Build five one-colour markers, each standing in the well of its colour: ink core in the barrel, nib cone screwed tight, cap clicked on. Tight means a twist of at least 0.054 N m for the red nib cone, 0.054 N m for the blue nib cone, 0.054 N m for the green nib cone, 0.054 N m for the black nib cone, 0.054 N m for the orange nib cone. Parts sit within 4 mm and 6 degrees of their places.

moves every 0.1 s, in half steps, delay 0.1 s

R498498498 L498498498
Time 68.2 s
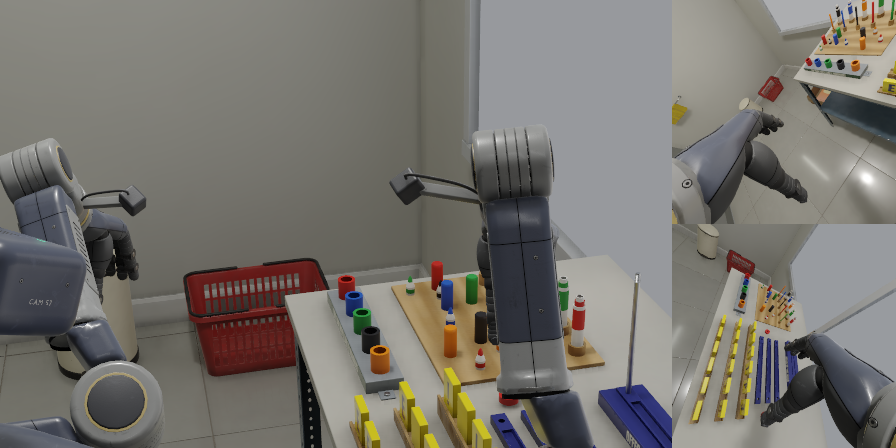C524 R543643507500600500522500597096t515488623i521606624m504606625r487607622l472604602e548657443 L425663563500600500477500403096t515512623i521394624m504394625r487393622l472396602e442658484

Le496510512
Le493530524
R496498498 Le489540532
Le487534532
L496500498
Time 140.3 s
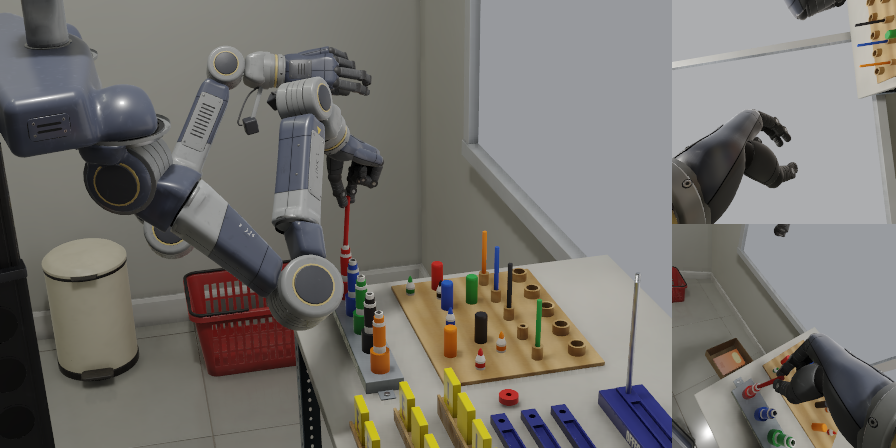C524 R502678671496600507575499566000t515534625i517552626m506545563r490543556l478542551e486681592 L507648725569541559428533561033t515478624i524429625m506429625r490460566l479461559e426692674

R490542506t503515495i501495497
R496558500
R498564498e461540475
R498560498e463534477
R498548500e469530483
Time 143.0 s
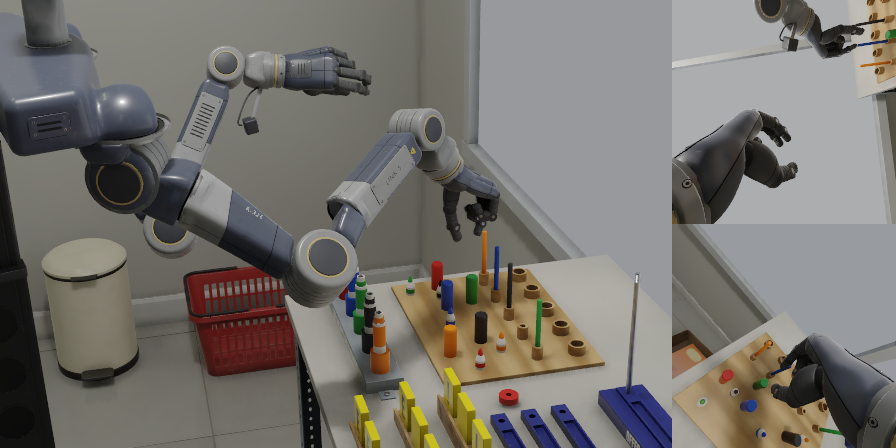C524 R555695669499600500588501548014t515527625i515568626m506544574r490540566l479539559e491674596 L507648725569541559428533561033t515478624i524429625m506429625r490460566l479461559e426691674

R552518498500506496500
R526526501
R506532500500502498500
R498522500
R496510500
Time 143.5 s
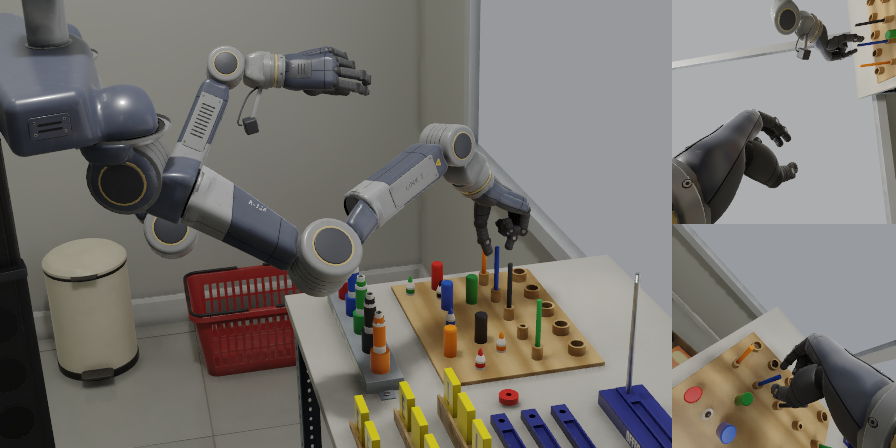C524 R566702669500600500590500544014t515527625i515568626m506544574r490540566l479539559e493672600 L507648725569541559428533561033t515478624i524429625m506429625r490460566l479461559e426692674

hold
hold
hold
R496498502t500506500i501493500
R496498504
Rt500506500i501493500
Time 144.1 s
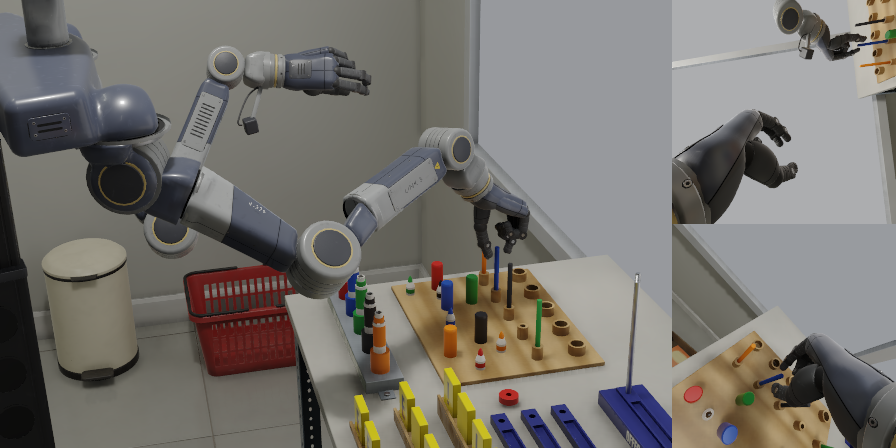C524 R566703669500600500590500544009t515530625i515564626m506544574r490540566l479539559e492672600 L507648725569541559428533561033t515478624i524429625m506429625r490460566l479461559e426692674

Rt500506500i501493500
Rt500506500i501493500
Rt500506499i501493499
Rt500503499i500495499
Rt500506498i500494498m500500499
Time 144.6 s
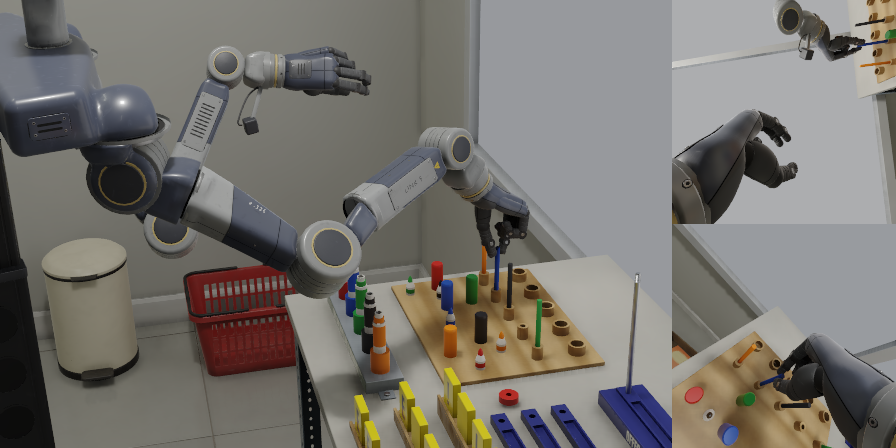C524 R566703669500600500590500544000t515536625i517556626m506544574r490540566l479539559e492672600 L507648725569541559428533561033t515478624i524429625m506429625r490460566l479461559e426692674

Rt501510496i501490496m500500497r500500497l500500498
Rt501513495i502487495
Rm500500497r500500497l501500497
Rm500500497r500500497
Rm500500497l501501498
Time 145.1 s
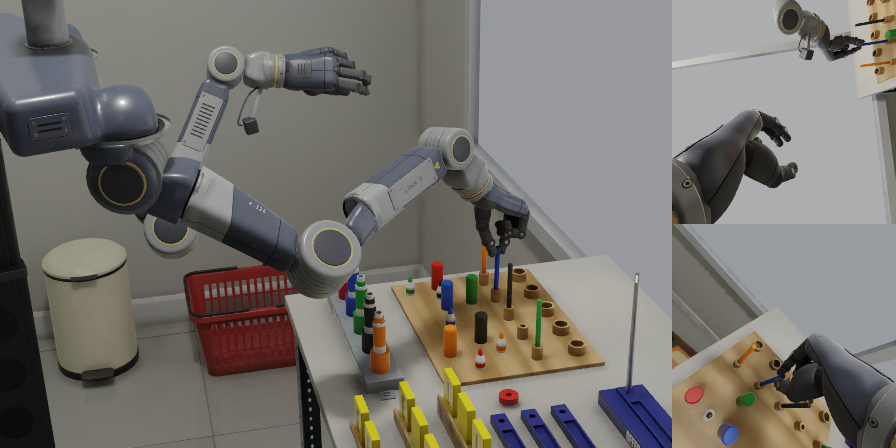C524 R566703669500600500590500544000t515537624i516555626m506544571r490540563l479539557e492672600 L507648725569541559428533561033t515478624i524429625m506429625r490460566l479461559e426692674

Rt502512497m500500497r500500497l500500498
R496494500
R496472500t502512496m500500497r500501497l500500498
R492444498502498500500
R470432491506496504500m500500497r500501498l500501498
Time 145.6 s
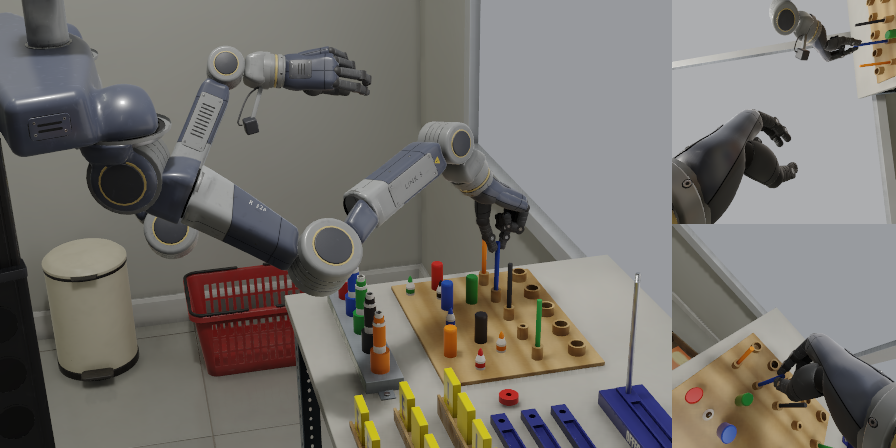C524 R565699669500600500590500544000t515537624i516555626m507544566r490540559l479540554e493671600 L507648725569541559428533561033t515478624i524429625m506429625r490460566l479461559e426692674

R445432478512494508500e497498464
R425442468518490509500m500501498r500501498l500501498e486514448
R413452463520488511500
R407462459522486515500
R403470459523486517500m500500499r499502499l500501500
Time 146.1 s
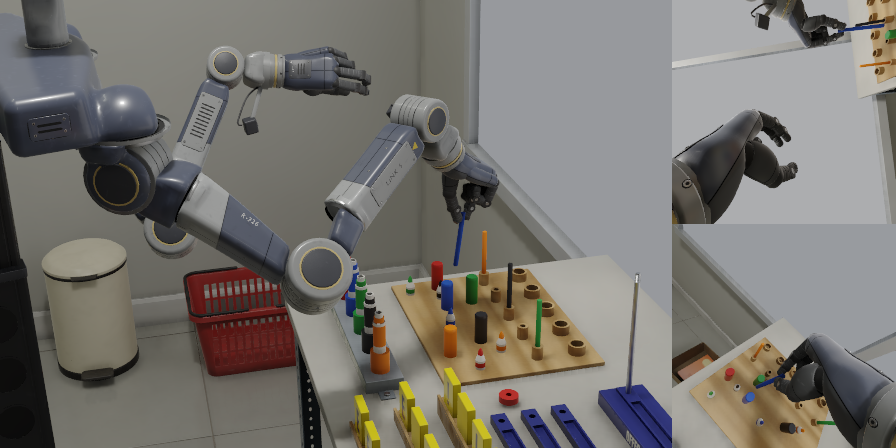C524 R547683662492599515586499552000t515537624i516555626m507545563r490542556l478541551e490674590 L507648725569541559428533561033t515478624i524429625m506429625r490460566l479461559e426692673

R403474461521486517500
R403476461521486517500e459536467
R401478461523486517500e453538467
R405482463521486517500
R425492470514488514500
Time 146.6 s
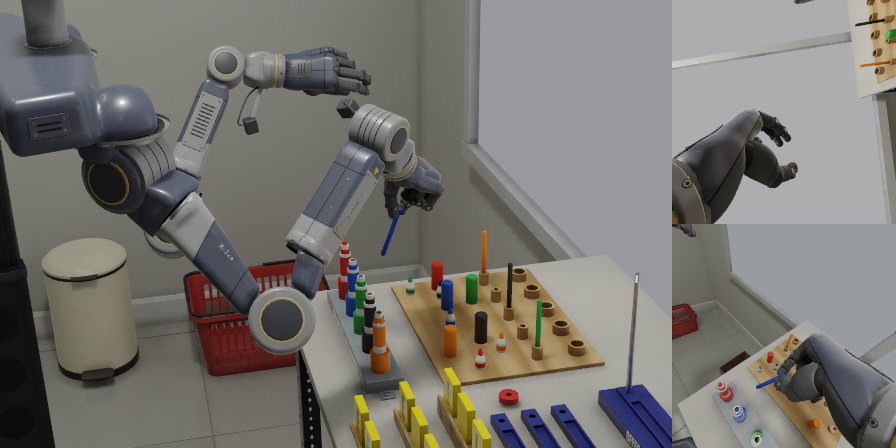C524 R520676652475591533579499562000t515537624i516555626m507545563r489543556l478542551e478685580 L507648725569541559428533561033t515478624i524429625m506429625r490460566l479461559e426691674

R447502480510492512500
R472504491506496508500
R490500498
hold
R496500500
hold
